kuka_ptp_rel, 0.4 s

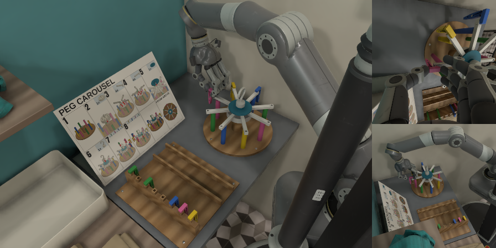R joints -49 47 -4 61 -35 107 130, 495 438 140, -14 -26 -96, -45 -84 29, 25, tips 0 -23 175, 30 30 178, 0 25 181, -30 30 178. Torso joints 679. Base. Camera -388 292 847, 68 20 -71, 24 -97 -4

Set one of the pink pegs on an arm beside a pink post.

PTP_REL {A1 -0.06, A2 0.27, A3 0.09, A4 0.35, A5 0.40, A6 -0.84, A7 0.56}
GRIP(10.6)
